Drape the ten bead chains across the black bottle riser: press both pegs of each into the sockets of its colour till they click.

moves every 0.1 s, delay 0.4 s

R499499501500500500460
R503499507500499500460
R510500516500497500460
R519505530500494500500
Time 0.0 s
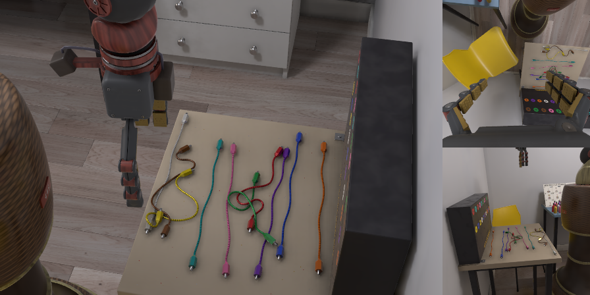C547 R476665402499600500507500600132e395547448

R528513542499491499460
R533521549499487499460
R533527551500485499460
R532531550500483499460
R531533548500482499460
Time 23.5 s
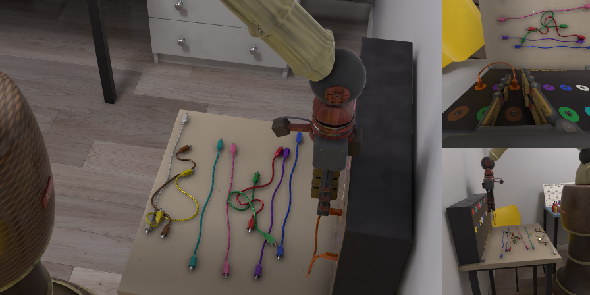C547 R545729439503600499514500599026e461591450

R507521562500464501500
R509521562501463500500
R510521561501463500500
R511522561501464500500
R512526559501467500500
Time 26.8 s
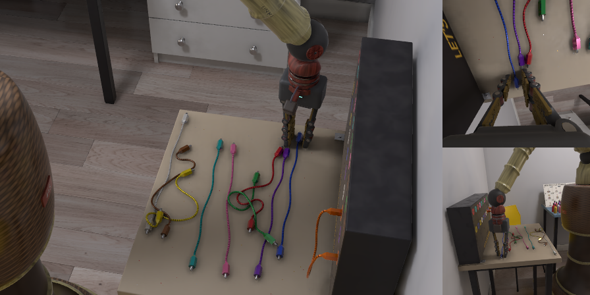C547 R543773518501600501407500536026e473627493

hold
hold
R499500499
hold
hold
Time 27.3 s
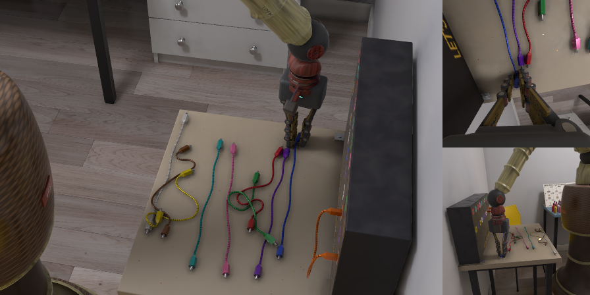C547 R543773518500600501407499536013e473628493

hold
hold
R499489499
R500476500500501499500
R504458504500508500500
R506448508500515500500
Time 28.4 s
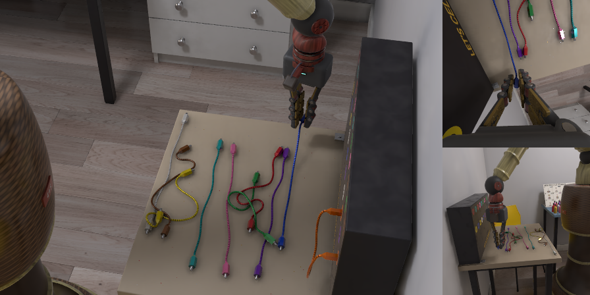C547 R545756520502600501413501549012e470617493

R490469465501535500500
R486485448501534500500
R487495444500533500500
R488503444500530501500
R490505445499527501500
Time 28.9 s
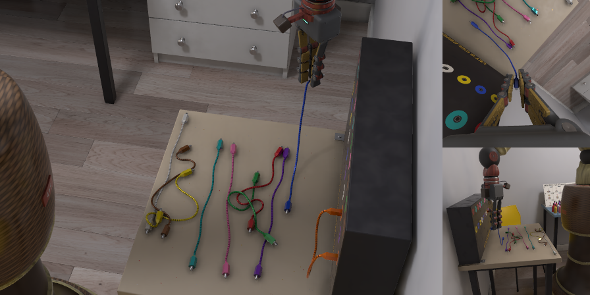C547 R547731521502600501455500589012e464602493

R495506444499521500500
R500506445499515500500
R510505453
R516505464500502500500
R518503479
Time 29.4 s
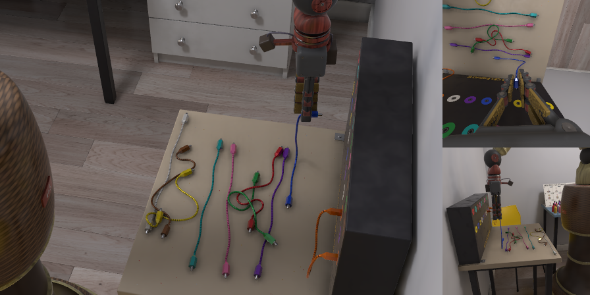C547 R542730495502600500504499600012e460593478

R514500490
R507498497499500499500
hold
hold
hold
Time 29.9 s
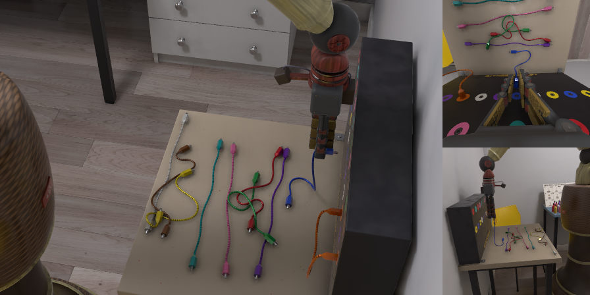C547 R549734474502600500518499598012e465597467

hold
hold
hold
hold
hold
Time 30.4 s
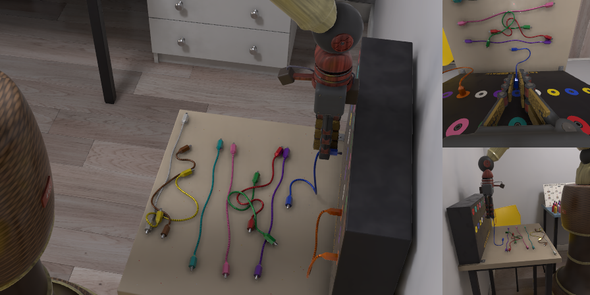C547 R550733473503600499518500598012e465597467

hold
hold
hold
hold
hold
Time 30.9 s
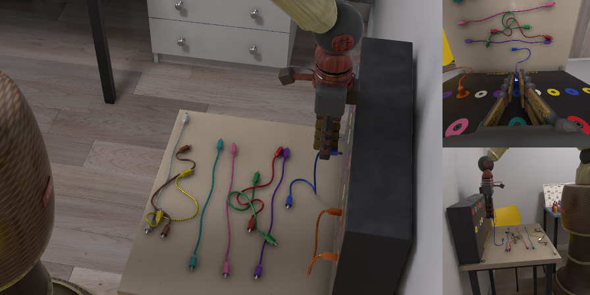C547 R550733473503600499518500598012e465598467

R501498498
R504498498
R506498498500501501500
R506499498
R507498498500500500500
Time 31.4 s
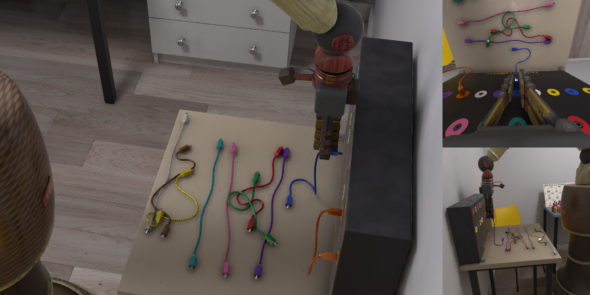C547 R550734473503600499518500598012e465598467

R507496497
R511495496
R514495496
R513495496
R511496497
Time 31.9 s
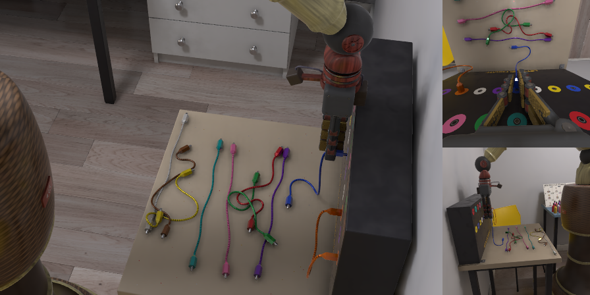C547 R553734473501600499518501598012e468600467

R503497498
R499497499
R498497499
hold
hold
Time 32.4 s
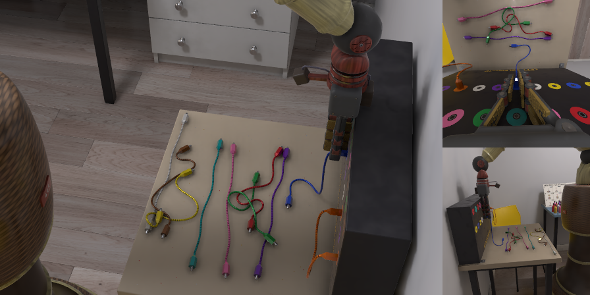C547 R555733473499600500518500598012e470603466

R498497499500500500500
hold
hold
hold
R498498499
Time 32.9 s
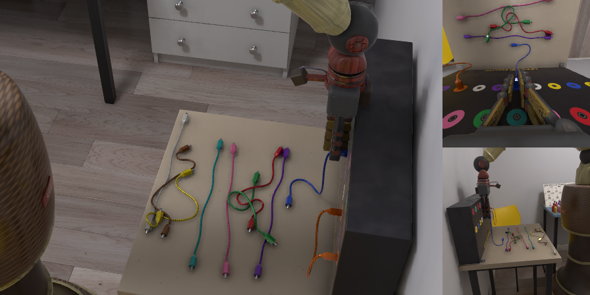C547 R555733473501600500518500598012e468601467

hold
hold
hold
R498498499500500500514
hold
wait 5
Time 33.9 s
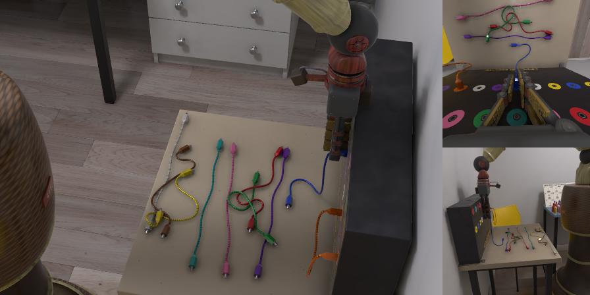C547 R555733473501600500518500598012e468601467

hold
R497496500
R491487501500502499500
R482481502500506499500
R469485505500519499500
R461497507500532500500
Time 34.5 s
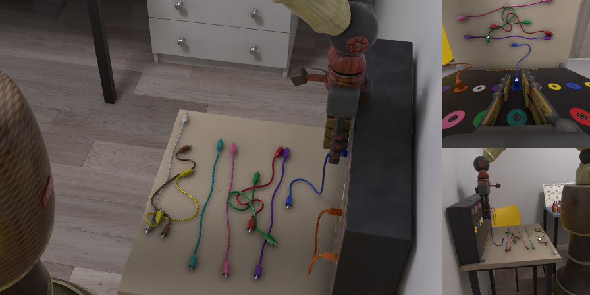C547 R554734473501600499518500598026e468601467

R466511507500540500500
R477521505501542500500
R487528503501542501500
R494529501501541501500
R498530501501541500500
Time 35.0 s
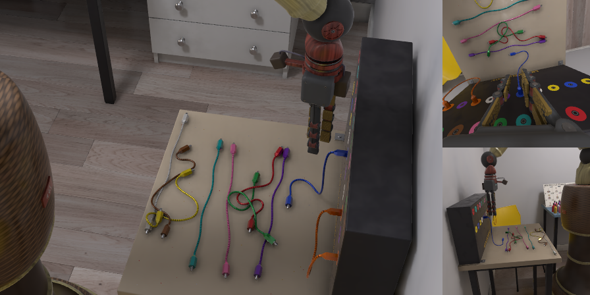C547 R543729475502600499543500590026e461591468

R498530501501542500500
R498531501500542500500
R499533500500540499500
R499537500500536499500
R499537499500529499500
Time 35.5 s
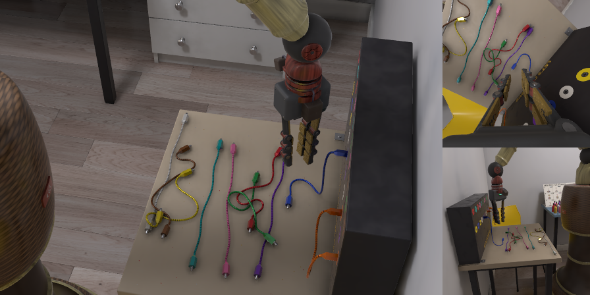C547 R537743477500600498593500537026e463597470

R499529499500516499500
R499517500
R500506500
hold
R499498499
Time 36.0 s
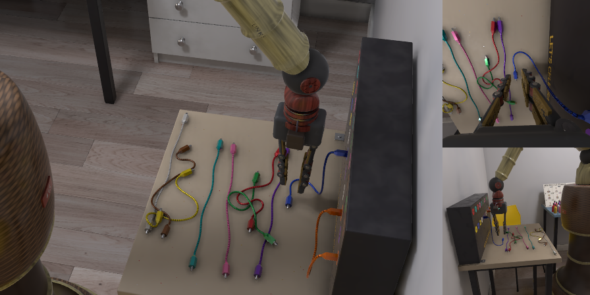C547 R537762477499600498595500470026e470612471

R499498499501500500500
R499498499
hold
R498498499500498500497
R496499500500490500500
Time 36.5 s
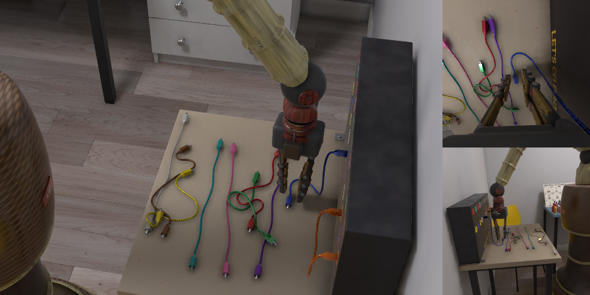C547 R537768477499600498594500466026e472615471

R495501500500484500500
R496503500500488500500
R498506499
R499508499
R499509499
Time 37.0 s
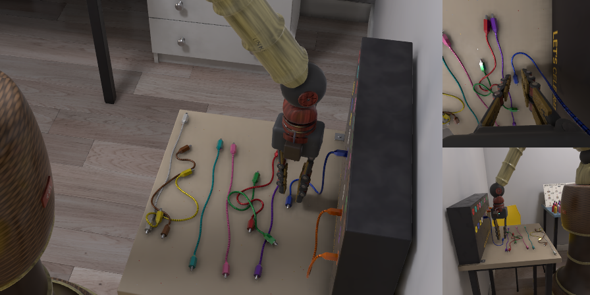C547 R536768477499600498596500472026e472615471

R498508499
R498505499500500499477
R498502500
hold
hold
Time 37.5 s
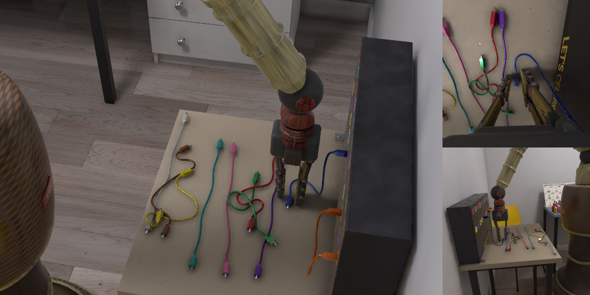C547 R536771477499600498598500482023e473618471

hold
hold
hold
hold
hold
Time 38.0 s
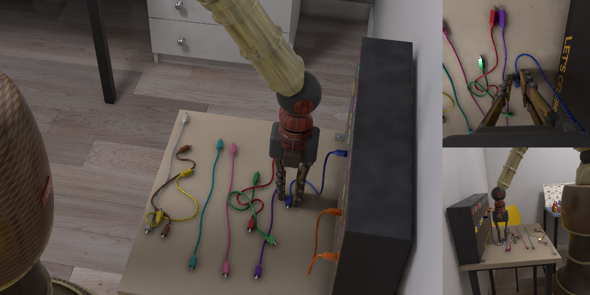C547 R536773478500600498598500482015e473619471

hold
R498490500500498500500
R499477503500493500500
R502462512500480500500
R503456520499468501500
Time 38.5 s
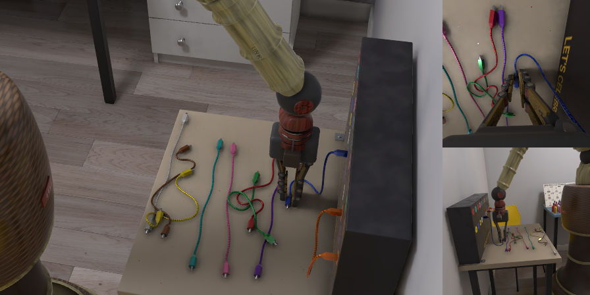C547 R536773478500600498598500482012e473619471

R504459525499461501500
R505467527500460500500
R506473527500459500500
R506474526500459500500
R506472527500459500500
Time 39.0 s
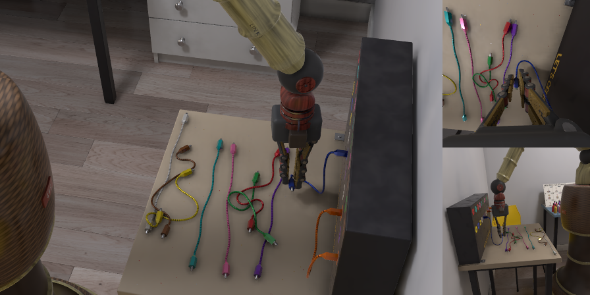C547 R536761482501600498600500508012e469610474

R506471528500460500500
R510470530500460500500
R517470529500462500500
R528477520500473500500
R534486509500486500500
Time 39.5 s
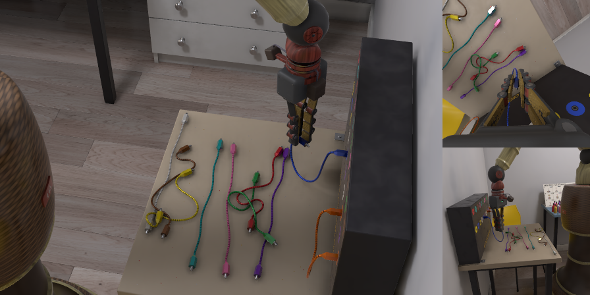C547 R539747495502600498573500569012e465602481

R529494500
R519497497
R508497497
hold
hold
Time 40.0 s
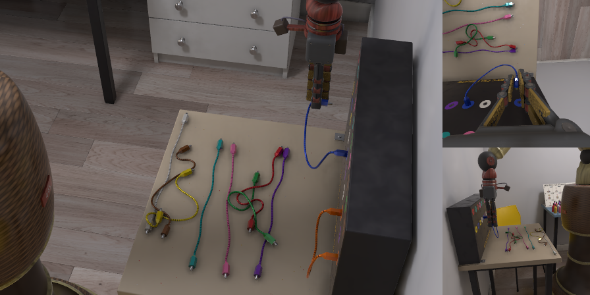C547 R551734509502600499519501598012e466603486

hold
hold
hold
hold
hold
